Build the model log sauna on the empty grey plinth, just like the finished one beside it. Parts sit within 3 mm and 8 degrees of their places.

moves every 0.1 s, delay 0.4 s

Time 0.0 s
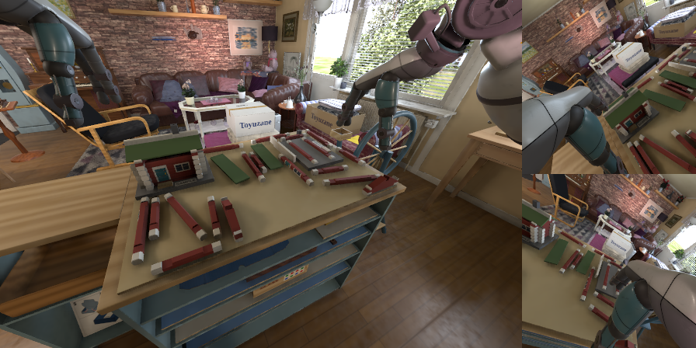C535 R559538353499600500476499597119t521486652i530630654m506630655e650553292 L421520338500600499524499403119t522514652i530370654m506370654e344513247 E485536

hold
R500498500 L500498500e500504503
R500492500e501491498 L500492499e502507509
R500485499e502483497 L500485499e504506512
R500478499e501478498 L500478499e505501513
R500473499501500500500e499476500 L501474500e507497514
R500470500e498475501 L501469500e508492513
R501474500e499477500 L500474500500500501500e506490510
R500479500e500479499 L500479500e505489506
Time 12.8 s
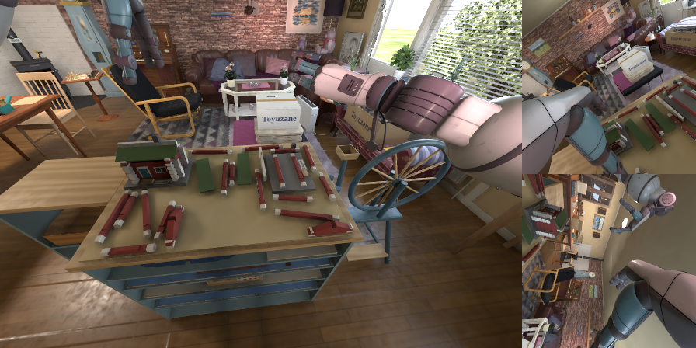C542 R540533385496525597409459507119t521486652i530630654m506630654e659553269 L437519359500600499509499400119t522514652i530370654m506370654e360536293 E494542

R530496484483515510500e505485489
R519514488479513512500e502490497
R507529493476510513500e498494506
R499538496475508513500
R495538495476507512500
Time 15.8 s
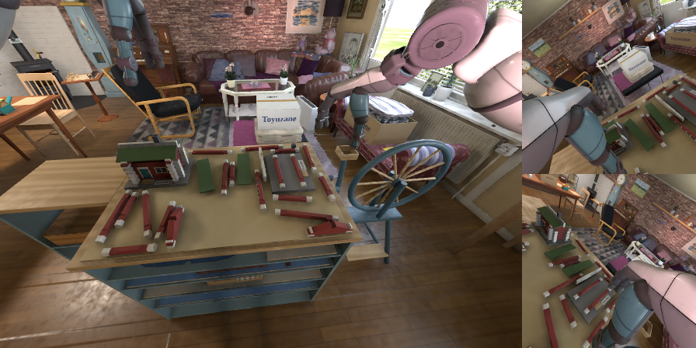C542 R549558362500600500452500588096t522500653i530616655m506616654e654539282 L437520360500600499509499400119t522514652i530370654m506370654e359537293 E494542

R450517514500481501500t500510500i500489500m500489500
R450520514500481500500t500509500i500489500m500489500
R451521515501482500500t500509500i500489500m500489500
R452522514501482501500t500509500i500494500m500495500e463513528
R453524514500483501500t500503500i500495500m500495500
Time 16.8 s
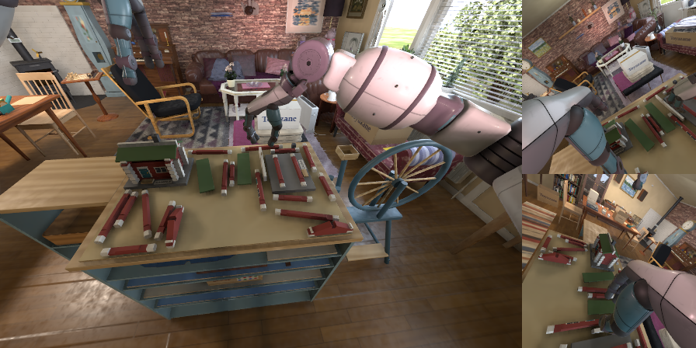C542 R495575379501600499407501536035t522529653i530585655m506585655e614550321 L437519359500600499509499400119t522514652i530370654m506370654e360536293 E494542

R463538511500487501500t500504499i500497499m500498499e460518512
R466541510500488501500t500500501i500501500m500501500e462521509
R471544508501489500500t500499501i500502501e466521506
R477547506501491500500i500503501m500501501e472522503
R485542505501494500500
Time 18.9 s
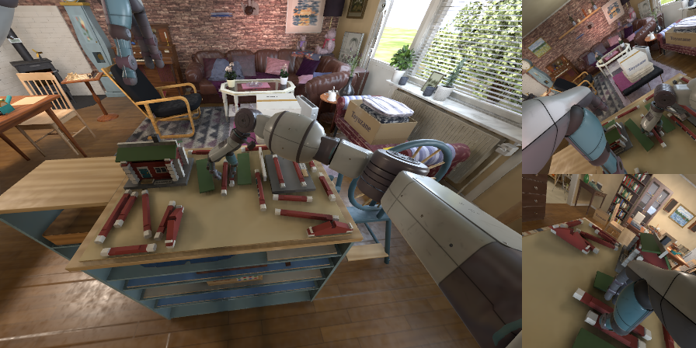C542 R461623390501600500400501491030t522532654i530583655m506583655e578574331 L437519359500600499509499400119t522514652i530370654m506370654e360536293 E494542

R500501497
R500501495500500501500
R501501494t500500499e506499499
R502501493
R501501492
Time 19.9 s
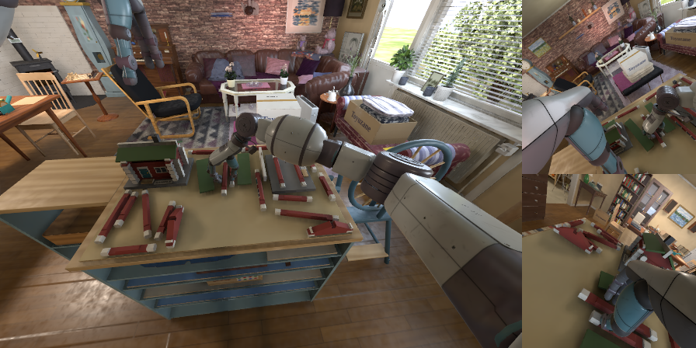C542 R462625386500600500400500491030t521533653i530583655m506583655e581575330 L437519360500600499509499400119t522514652i530370654m506370654e360536293 E494542

R502501485
R501501483
R501501482
R502501481t503500500e510499497
R502501481
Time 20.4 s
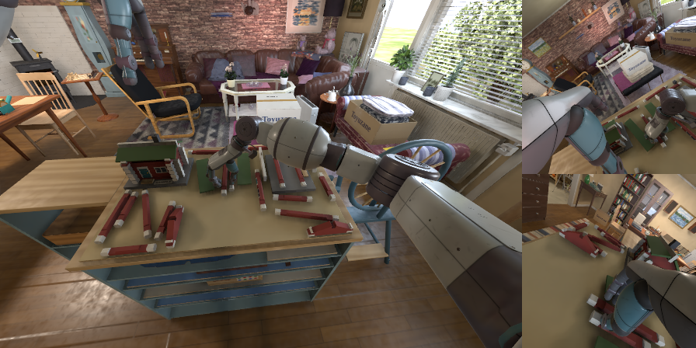C542 R462625381500600500400500491030t520533653i530583655m506583655e584575329 L437519360500600499509499400119t522514652i530370654m506370654e360536293 E494542

R502501480t504499500
R502501480
R502501481
R502501481
R502501480
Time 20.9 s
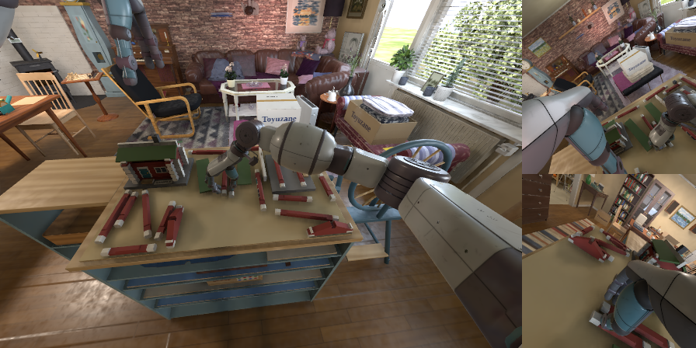C542 R463625371500600501400500491030t521533653i530583655m506583655e590576327 L437519360500600499509499400119t522514652i530370654m506370654e360536293 E494542

R502501480
R502501481
R502501481e508499498
R502501480
R502501482
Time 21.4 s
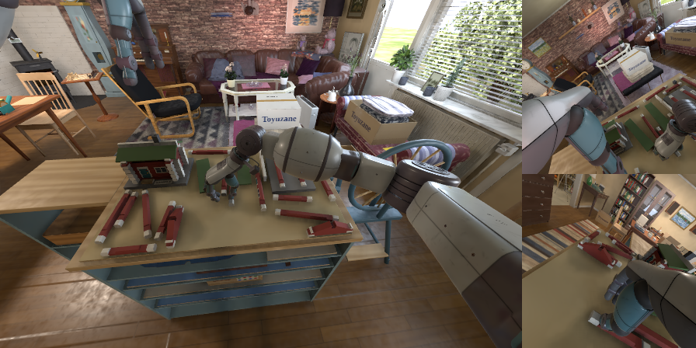C542 R464625362500600501400500491030t522532653i530583655m506583655e593577325 L437519360500600499509499400119t522514652i530370654m506370654e360536293 E494542

R501501488t502500501
hold
R500501501
R500500503t502500500
R500497503t501500500
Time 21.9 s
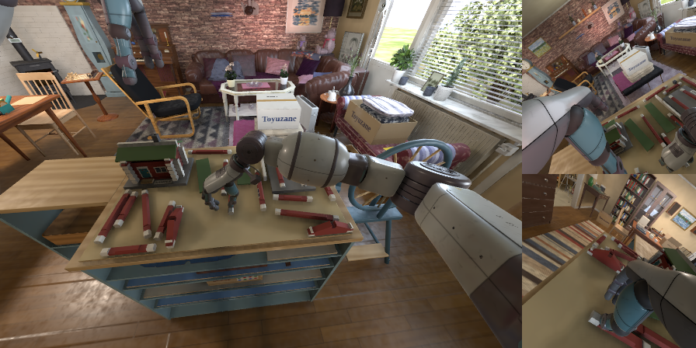C542 R465625352500600501400500491030t521532653i530583655m506583655e597577323 L437519359500600499509499400119t522514652i530370654m506370654e360536293 E494542

R500492503
R503485508500500500500t499500500
R508482514
R512488521
R513498523
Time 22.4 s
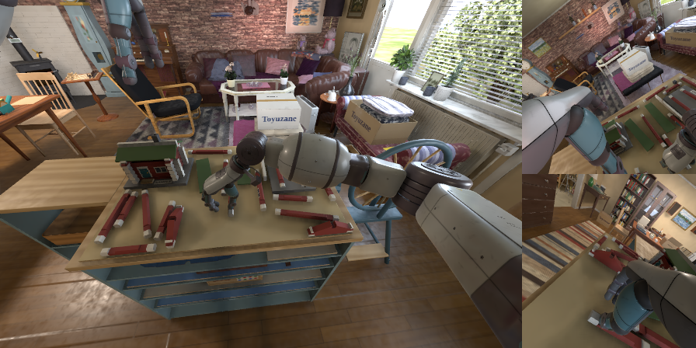C542 R465624351500600500400500491030t523533654i530583655m506583655e598577323 L437519359500600499509499400119t522514652i530370654m506370654e360536293 E494542

R510505519
R506507511
R502505504
hold
hold
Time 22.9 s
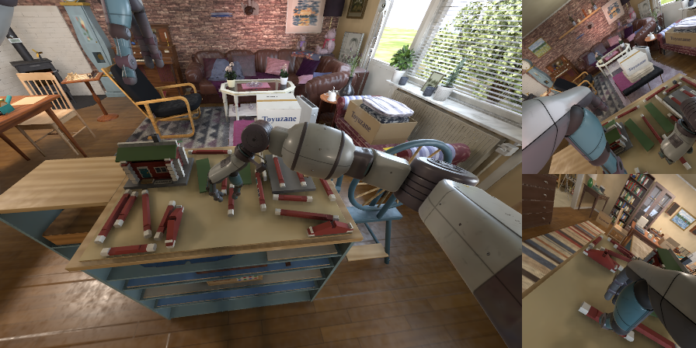C542 R470619360500600500400500491030t522533654i530583655m506583655e599574324 L437519359500600499509499400119t521514652i530370654m506370654e360536293 E494542

R500500500
hold
R500503502e500498500
R500506503e499499500
R500510503e499502500
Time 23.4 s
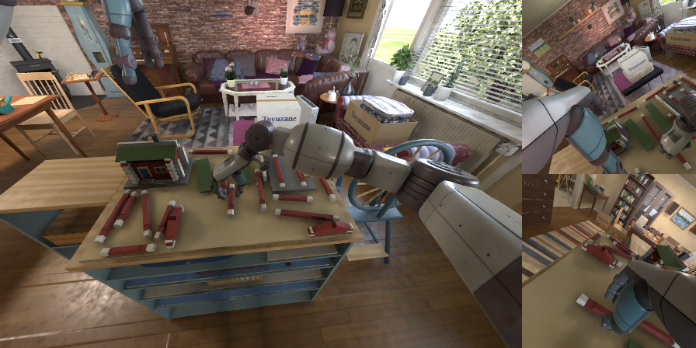C542 R471621362500600500400500491030t522533654i530583655m506583655e599575323 L437519359500600499509499400119t521514652i530370654m506370654e360536293 E494542

R500513502
R500513501
R500510501
R500508500
R500505500
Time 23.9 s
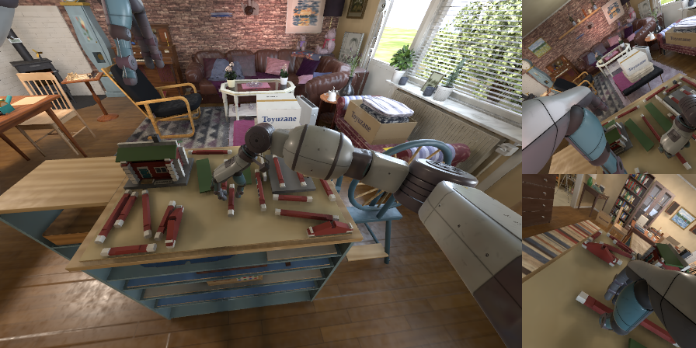C542 R471624363500600500400500491030t522533654i530583655m506583655e599575323 L437519359500600499509499400119t521514652i530370654m506370654e360536293 E494542

hold
R500501500
hold
hold
R499500500t499505500i500497500m500496500
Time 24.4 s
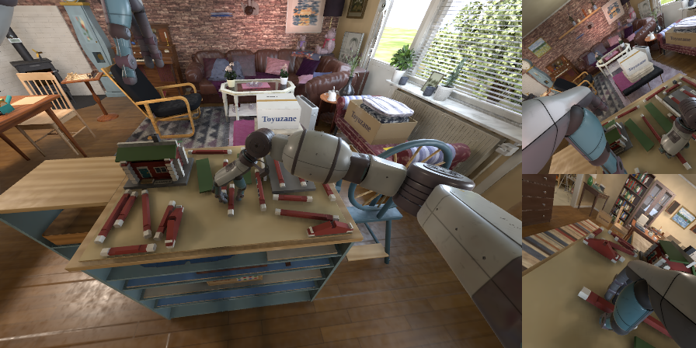C542 R471628363500600500400500491030t522533654i530583655m506583655e598577323 L437519359500600499509499400119t521514652i530370654m506370654e360536293 E494542

Rt499506500i500495500m500495500
Rt500506500i500495500m500495500
R499500500t500506500i500495500m500495500
R499499500t500506500i500495500m500494500
Rt500502499i500499499m500499499
R500499500t500508497i500496498m500498498
R500498500t501515495i500492497m500496498
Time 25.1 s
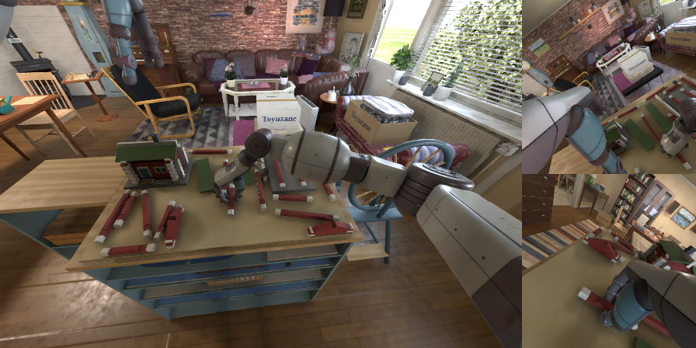C542 R470628363500600500400500491018t522539654i530578655m506578655e598577323 L437519359500600499509499400119t521514652i530370654m506370654e360536293 E494542

R500494500t502519494i500489497m500494498
R501489500500501500500
R506482502500504500500t501517495
R513476505500509500500
R525476510500518500500
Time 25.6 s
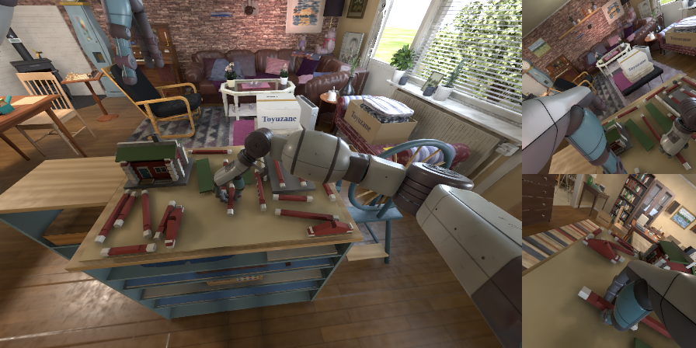C542 R470627363500600500400500491015t522541653i530577654m506577655e598577323 L437519359500600499509499400119t522514652i530370654m506370654e360536293 E494542

R535480513500526500500e537483486
R541485515500530500500
R542488516500531500500
R542493516500531500500
R542495516500532500500
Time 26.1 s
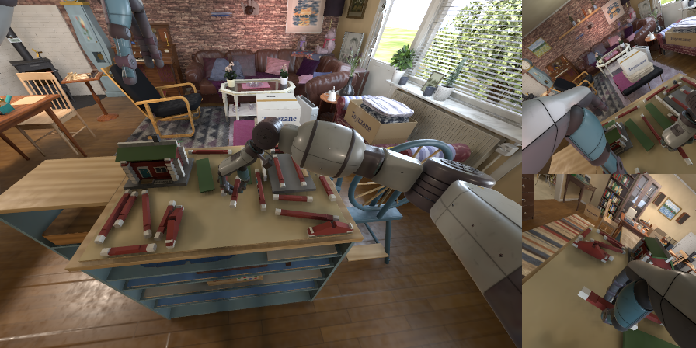C542 R477617366500600500400500509015t521541653i530577654m506577655e604573322 L437519359500600499509499400119t521514652i530370654m506370654e360536293 E494542

R542497516500532500500
R542498516500532500500
R542500516500531499500e519496485
R542503516500531499500e516497487
R541505516501531499500e513499488
